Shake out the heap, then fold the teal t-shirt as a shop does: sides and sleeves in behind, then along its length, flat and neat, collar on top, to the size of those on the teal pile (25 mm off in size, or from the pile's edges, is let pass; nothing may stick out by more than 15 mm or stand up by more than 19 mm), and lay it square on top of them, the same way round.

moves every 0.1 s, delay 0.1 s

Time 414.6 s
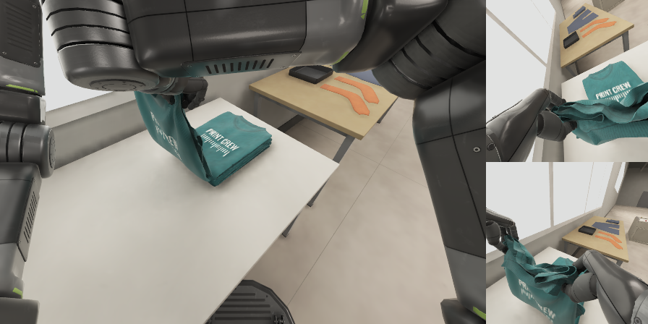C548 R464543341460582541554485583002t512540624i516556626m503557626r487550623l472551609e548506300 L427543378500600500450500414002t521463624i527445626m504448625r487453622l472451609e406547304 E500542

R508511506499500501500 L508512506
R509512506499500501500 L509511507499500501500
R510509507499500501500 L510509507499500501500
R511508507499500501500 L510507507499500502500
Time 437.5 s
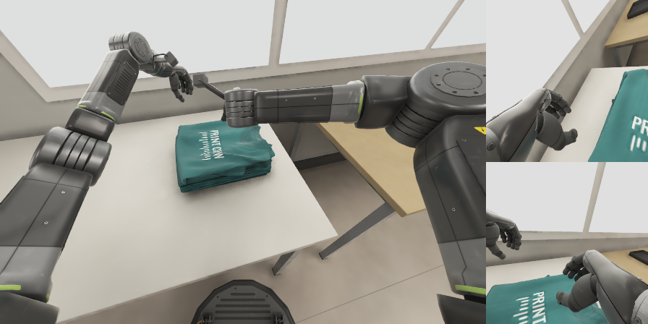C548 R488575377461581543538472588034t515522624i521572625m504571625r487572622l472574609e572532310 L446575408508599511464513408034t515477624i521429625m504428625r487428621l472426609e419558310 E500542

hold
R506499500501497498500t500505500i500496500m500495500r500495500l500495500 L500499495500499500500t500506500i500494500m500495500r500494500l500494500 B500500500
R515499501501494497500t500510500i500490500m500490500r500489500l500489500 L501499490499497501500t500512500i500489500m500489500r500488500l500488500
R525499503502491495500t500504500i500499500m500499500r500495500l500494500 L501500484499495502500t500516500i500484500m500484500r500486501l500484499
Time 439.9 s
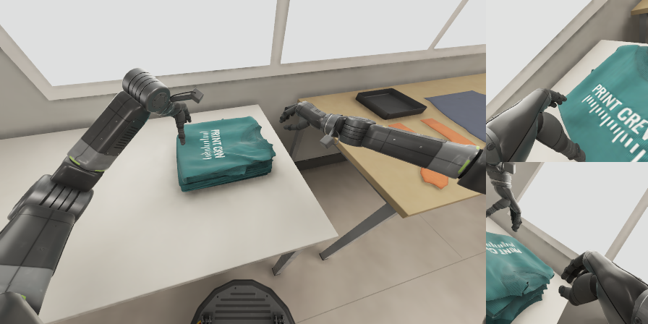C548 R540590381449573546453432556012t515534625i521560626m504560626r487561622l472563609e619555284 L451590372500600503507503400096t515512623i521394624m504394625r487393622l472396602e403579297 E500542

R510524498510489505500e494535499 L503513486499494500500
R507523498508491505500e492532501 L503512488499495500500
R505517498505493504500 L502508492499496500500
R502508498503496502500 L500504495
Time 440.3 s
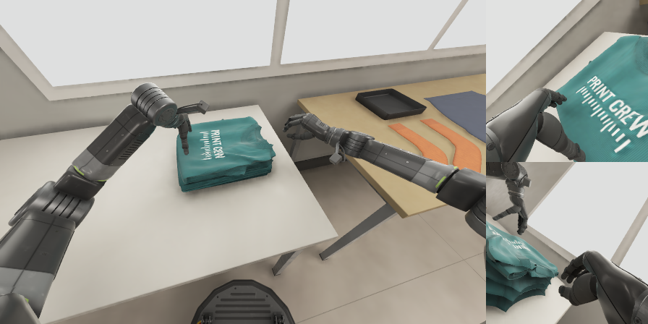C548 R544599380438564546449423539012t515534625i521560625m504560626r487561622l472563609e618568283 L452596367500600502515502401096t515512623i521394624m504394625r487393622l472396602e402582295 E500542

hold
hold
hold
hold
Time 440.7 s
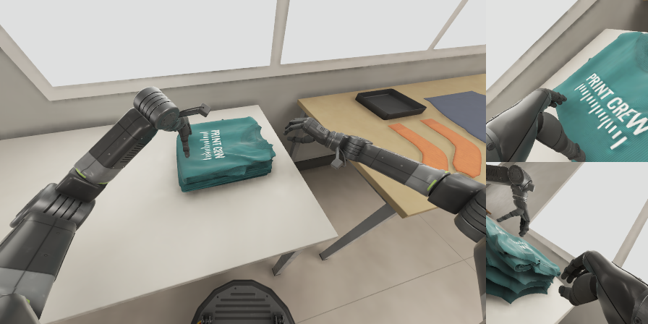C548 R545602380436562545450421535012t515534625i521560625m504560626r487561622l472563609e617571283 L452597366500600501517501402096t515512623i521394624m504394625r487393622l472396602e402583294 E500542

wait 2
R498499500 L499499500
R497499500
hold
R499498499 L499499499
hold
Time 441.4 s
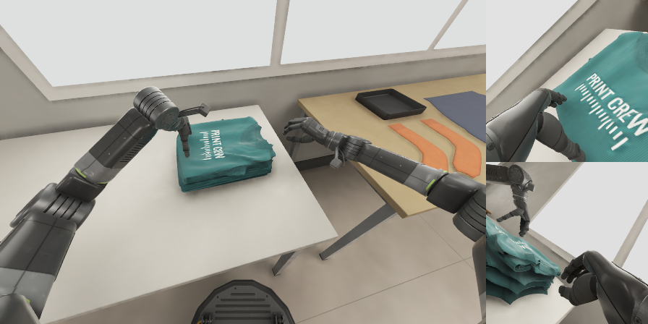C548 R544602380436562545450421535012t515534625i521560625m504560626r487561622l472563609e617571284 L452597367500600501517501401096t515512623i521394624m504394625r487393622l472396602e402583294 E500542

hold
L500501499
L500504499
L499508499
L499510499
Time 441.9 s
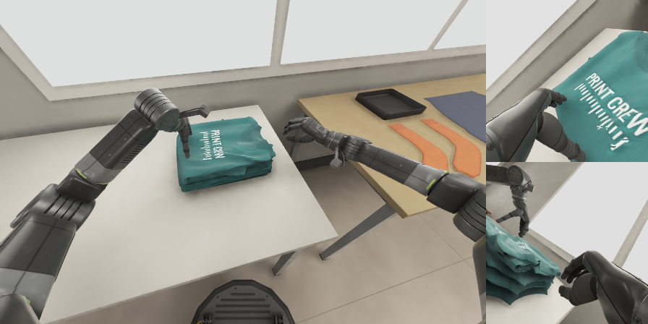C548 R544601380436562545450421535012t515534625i521560625m504560626r487561622l472563609e617571284 L452599367500600501517501401096t515512623i521394624m504394625r487393622l472396602e402583294 E500542

L499511499
L500511499
L500511499
L500511498
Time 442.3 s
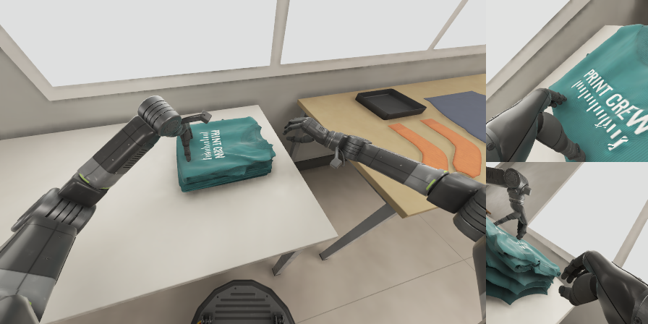C548 R544601380436562545450421535012t515534625i521560625m504560626r487561622l472563609e617571284 L452603367500600501517501401096t515512623i521394624m504394625r487393622l472396602e402585293 E500542

L499509499
L499506499
hold
L499504499
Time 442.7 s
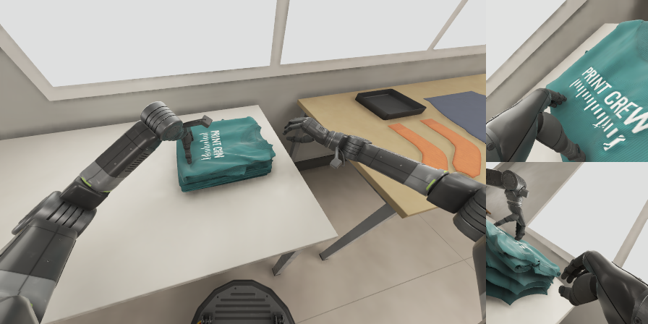C548 R544601381436562546450421535012t515534625i521560625m504560626r487561622l472563609e617571284 L452606367500600501517501401096t515513623i521394624m504393625r487393622l472396602e401587292 E500542

L498504498
L497504497
L496504497
L496503497
L495503496m499501501r500499499
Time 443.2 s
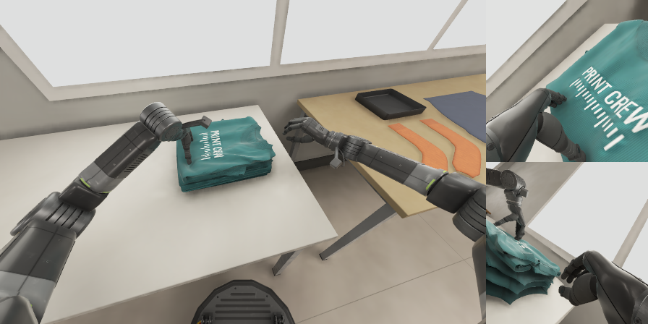C548 R544602381436562545450421535012t515534625i521560625m504560626r487561622l472563609e616571284 L451606367500600502517502401096t516513623i521394624m505393625r487393622l472396602e401587292 E500542

L494504496t499499500
hold
Lm498502501
Lr500500501
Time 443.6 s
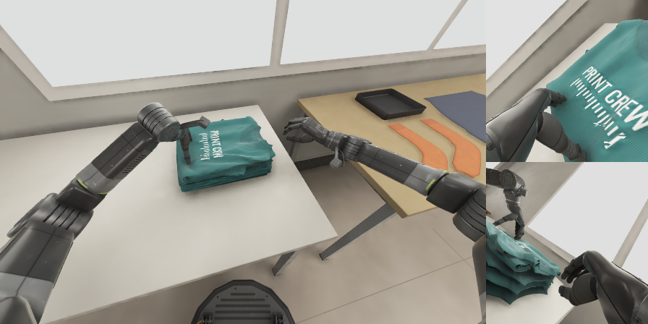C548 R544602381436562545450421535012t515534625i521560625m504560626r487561622l472563609e616571284 L451606366500600502517502401096t517512623i521394624m505392625r488393621l472396602e400587291 E500542

Lt497500500m498503501
Lt496499500
Lr500501500
hold
Lt496499499m497503500
hold
Lt496498500m497503500
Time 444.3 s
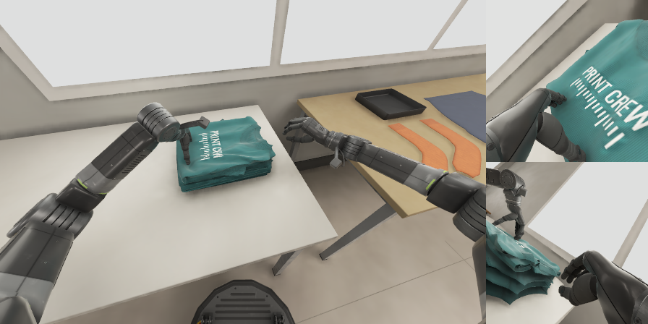C548 R544602381436562545450421535012t515534625i521560625m504560626r487561622l472563609e616571284 L451606366500600502517502401096t516512622i521394624m504393625r488393622l472396602e400587291 E500542

L497503498
Lt497495501
Lm500502501
Lt498495501m500501501
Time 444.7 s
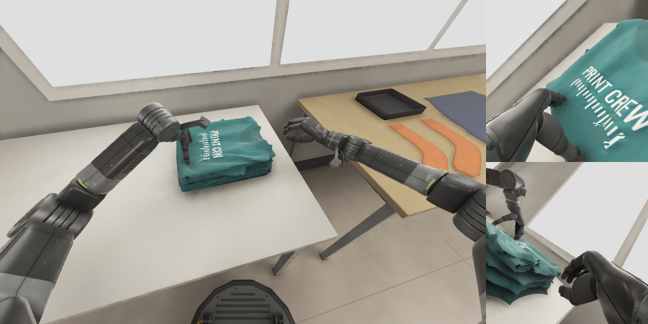C548 R544602381436562545450421535012t515534625i521560625m504560626r487561622l472563609e616571284 L451606366500600501517501401096t515511623i521394624m502395625r488393622l472396602e400587291 E500542

Lt498497501
Lm500501500
Lt498497500
Lm501501500
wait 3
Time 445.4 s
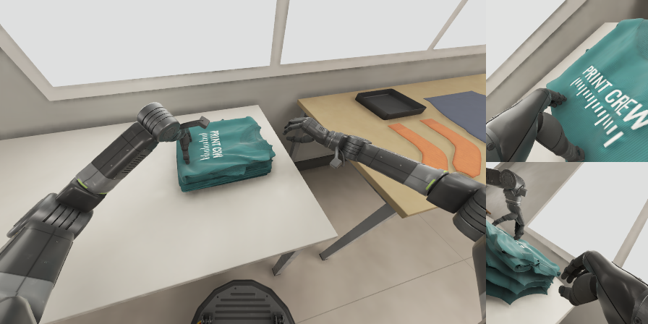C548 R544601381436562545450421535012t515534625i521560625m504560626r487561622l472563609e616571284 L451606366500600501517501401096t515509623i521394624m504394625r488393622l472396602e400587291 E500542

hold
Li501500500
Lt499498501
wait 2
Lt499498500
Li500498499
Lm500500501
Lt499497501i499498499
hold
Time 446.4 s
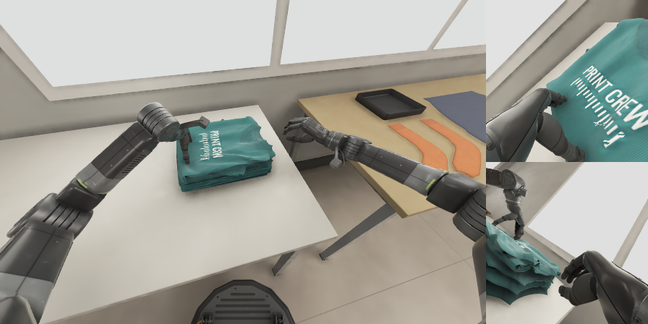C548 R544601381436562545450421535012t515534625i521560625m504560626r487561622l472563609e616571284 L450606366500600501517501401096t515510623i522396625m504394625r488393622l472396602e400587291 E500542

Li500496499
Li500497499
Lt499498500
hold
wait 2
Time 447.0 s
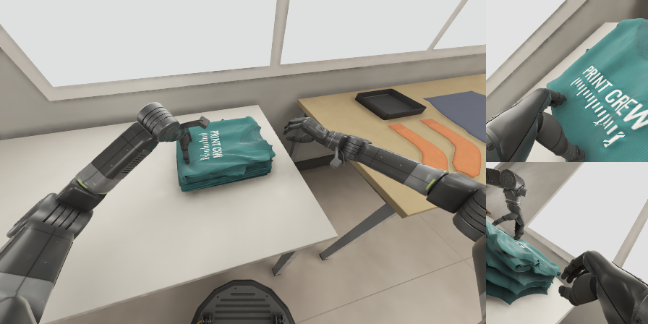C548 R544601381436562545450421535012t515534625i521560625m504560626r487561622l472563609e616571284 L450606366500600501517501401096t515509623i521394624m504394626r488393622l472396602e400587291 E500542

Lm500500499
R498497498t500495500i500505500m500505500r500505500l500504500 Lt500498501
R497495496498501498500t500489500i500510500m500510500r501509500l500509500
R495490494497503497500t500485500i500515500m500515500r501511500l500514500
R493486492496505495500t500483500i500517500m500517500r501513500l500515500 Li501500500
R492485490495506494500t500482500i500518500m500518500r500517500l500518500 Lt500498500m500500501
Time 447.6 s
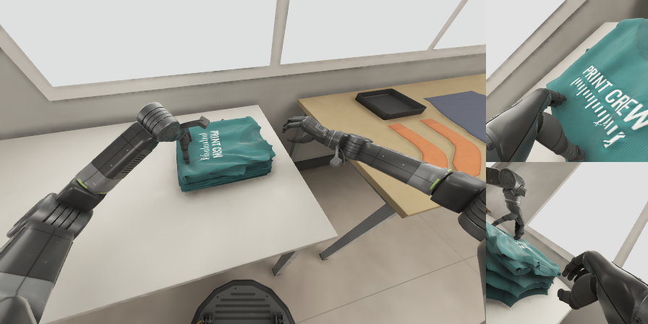C548 R543600380438564545449423538030t515524625i521569626m504569626r488569622l472571609e618569283 L450606366500600501517501401096t515510623i521394624m504394625r488393622l472396602e400587291 E500542

R491485489495506493500t500481500i500518500m500517500r500515501l500518498
R491486489494506493500t500481500i500517500m500518500r500521500l500516495
R491487490494505494500t500483499i500513500m500516499r500519499l501511495 Li500501500
R490488490495505494500
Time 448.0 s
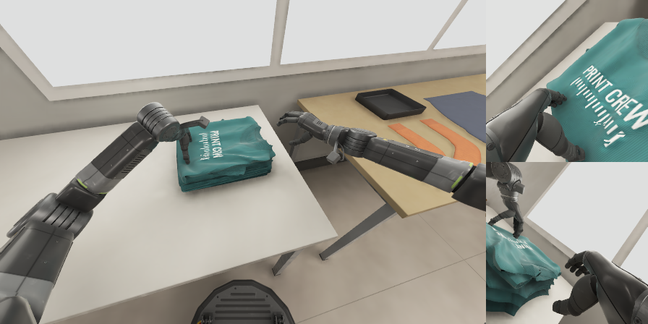C548 R541595376447572545446431548076t515502625i521592626m504592626r488589623l472594608e621560281 L450606366500600501517501401096t516509623i522394624m504394625r488393622l472396602e400587291 E500542

R490491490495506494500i500505499l500506497
R490493490494506493500i500503500 Li499500500
R489495490494506494500l499504498
R489496491494506494500
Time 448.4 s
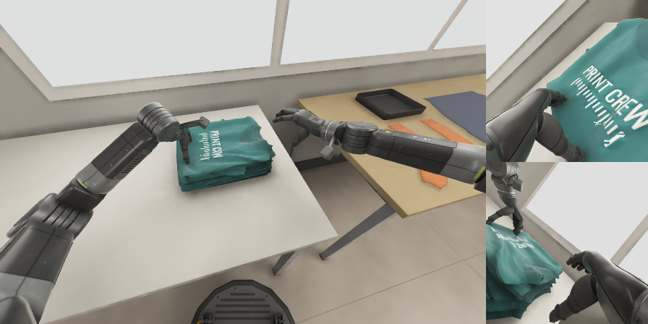C548 R537592372457579543445439557096t514491624i521602625m504602625r488602621l473599605e621548282 L450606366500600501517501401096t516509623i521395624m504394625r488393622l472396602e400587291 E500542

R489498491494506495500 Lm499500500
R489498491493506495500 Lt499497501
R489499490493506495500 Li500501500
R488498491493506495500 Li500502500
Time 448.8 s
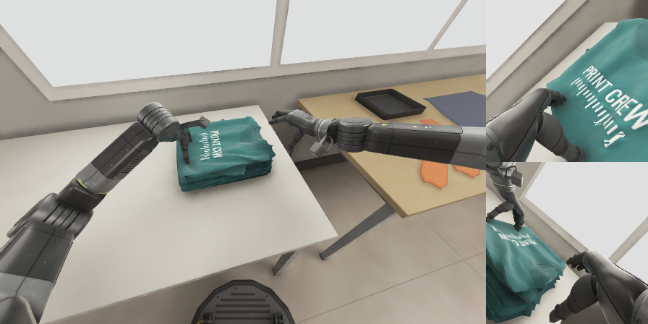C548 R534591369466586539446448567096t514491624i521602625m504602625r488602621l473600605e618537285 L450606366500600501517501401096t515510623i521395624m504394625r488393622l472396602e400587291 E500542

R488499491493506495500 Lt499498500i500503501
R488499491494506495500 Li500504501
R487500491494506495500 Li500499500
R487501491493506495500e482481508
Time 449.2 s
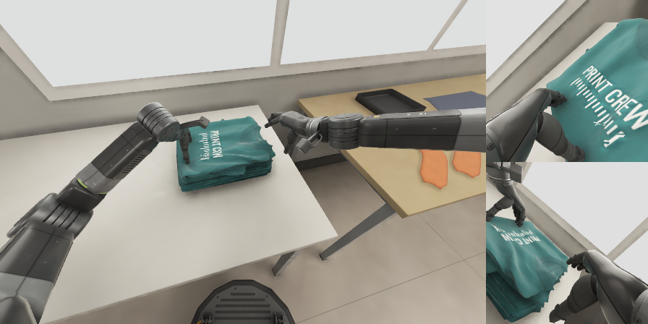C548 R530592365475591533449458575096t514491624i521602625m504602625r488602621l473600605e612526288 L450606366500600501517501401096t515509623i521397625m504394625r488393622l472396602e400587291 E500542

R488501491493506496500e483486508 Lt500499500i500497499
R488501491493506496500e485491508 Li500498499
R487502491494506495500e485494509 Li501498499
R486503491493506495500e484498511
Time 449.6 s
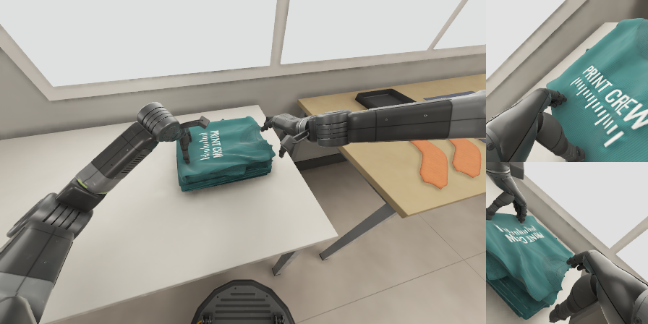C548 R526592362483595526454469583096t514491624i521602625m504602625r488602621l473600605e605520291 L451606366500600501517501401096t515509622i521396624m504394625r488393622l472396602e400587291 E500542

R486504491493506495500e486501511
R487503493494506496500e488502510
R490504494496504497500e491503508 Li500500501
R494503496497503498500e494504506
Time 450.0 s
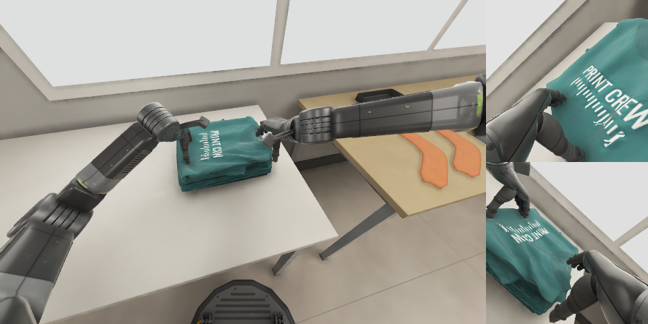C548 R521594358491598518460479589096t514491624i521602625m504602625r488602621l473600605e600520295 L451606366500600501517501401096t515510622i522394624m504394625r488393622l472396602e400587291 E500542

R497504497e497504504
R499506499
R500510499 Li499500500
R500512499
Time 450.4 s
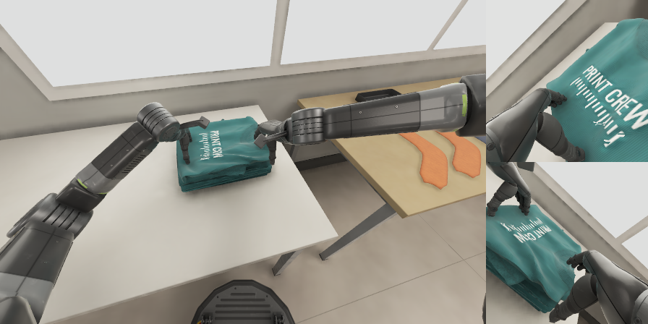C548 R519596357493598516462483591096t514491624i521602625m504602625r488602621l473600605e598522297 L451606366500600501517501401096t516509622i521395624m504394625r488393622l472396602e400587291 E500542

R500511499
R500511499 Lm500500501
R500512499
R500512499 Li500499500
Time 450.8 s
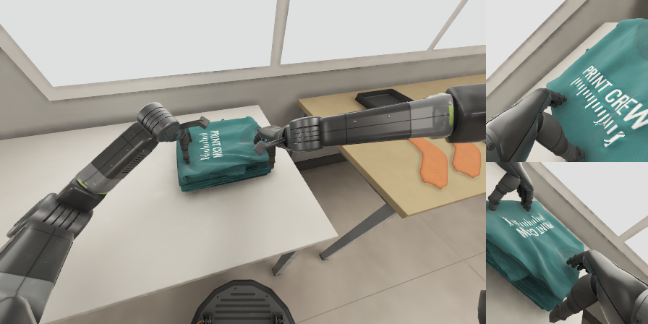C548 R519601357493598516462483591096t514491624i521602625m504602625r488602621l473600605e598526298 L451606366500600501517501401096t516509622i521395624m504394625r488393622l472396602e400587291 E500542

R500512499
R500510500 Lm500499500
R500508499e497504503
R500505500
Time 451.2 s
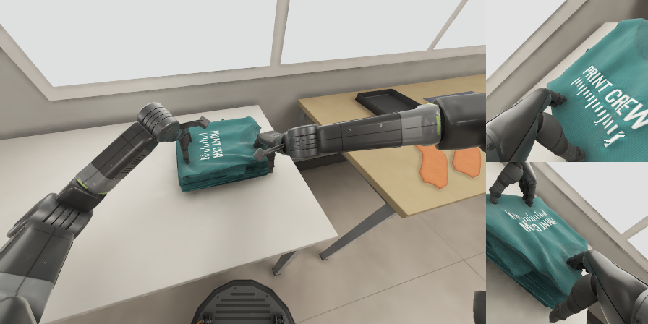C548 R519606357493598516462483591096t514491624i521602625m504602625r488602621l473600605e598530299 L451606366500600501517501401096t516509622i521395624m504394626r488393622l472396602e400587291 E500542

hold
Rm500500501 Lm500500499
hold
hold
Lm499500500
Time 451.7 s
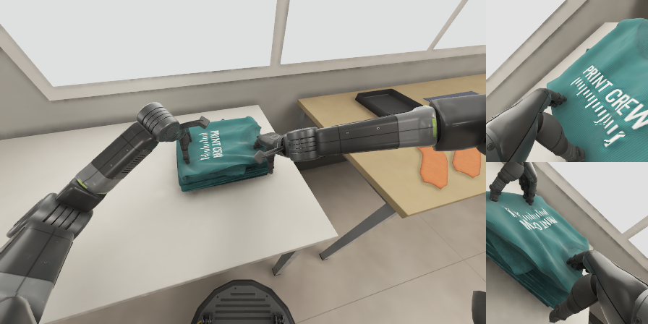C548 R519608357493598516462482591096t514491624i521602625m504602626r488602621l473600605e598530300 L450606366500600501517501401096t516509622i521395625m504394625r488393622l472396602e400587291 E500542

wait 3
Lt499498501
Li501498500m499500501
Rm499501499 Li501498499
hold
hold
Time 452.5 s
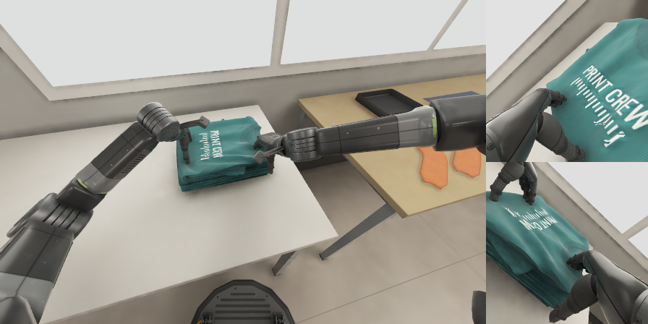C548 R519608357493598516462482591096t514491624i521602625m504602625r488602621l473600605e598530300 L451606366500600501517501401096t516509623i521394624m504394625r488393622l472396602e400587291 E500542

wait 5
Rm500499501
hold
Li500501500
Ri499499500 Li500502500
Li500502501
Rm501500500 Li500500501
hold
hold
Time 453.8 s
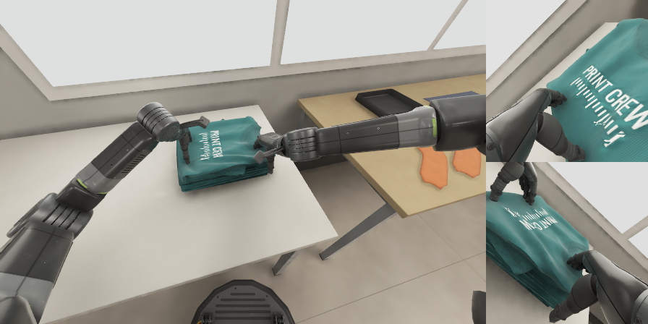C548 R519608357493598516462482591096t514491624i521602625m504602626r488602621l473600605e598530300 L451606366500600501517501401096t515509623i521395624m504394625r488393622l472396602e400587291 E500542

Li500499500
Ri500499500
hold
hold
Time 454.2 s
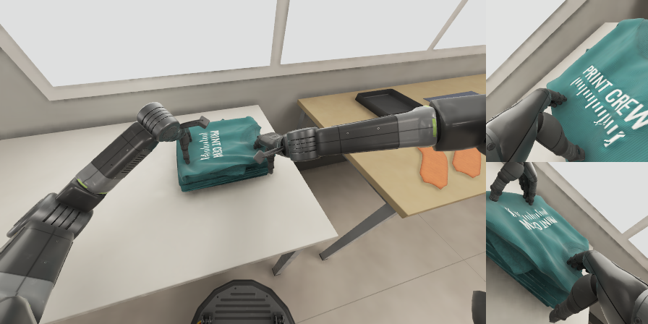C548 R519608357493598516462482591096t514491624i521602625m505602626r488602621l473600605e598530300 L451606366500600501517501401096t515509623i521395624m504394625r488393622l472396602e400587291 E500542

Rm499500499
Ri501499500
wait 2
Ri500498501
Ri500496501 Li499499500
R500500498i500495502m500500501
R501501497i500494502 Lm500500499
R501501497i499494502
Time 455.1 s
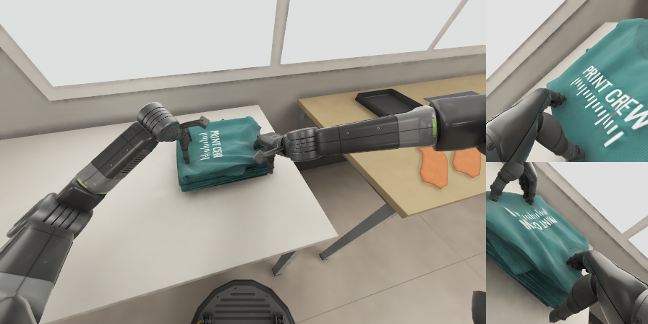C548 R519608357493598516462482591096t514491624i521601625m504602625r488602621l473600605e598530300 L451606366500600501517501401096t515509623i521394624m504394625r488393622l472396602e400587291 E500542

R501500497
R501500496 Li501499500
R502500496 Lm499500501
Ri500497500
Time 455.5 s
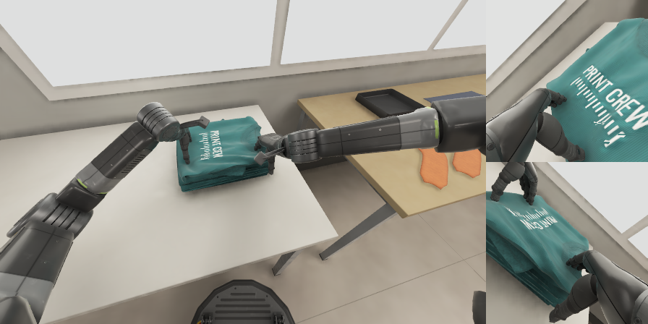C548 R520608356493598517462482591095t514491624i521599626m504603626r488603621l472600605e599530299 L451606366500600501517501401096t515509623i521395624m504394624r488393622l472396602e400587291 E500542

Li500499500
Ri500498500
Ri500499500
Ri500498501
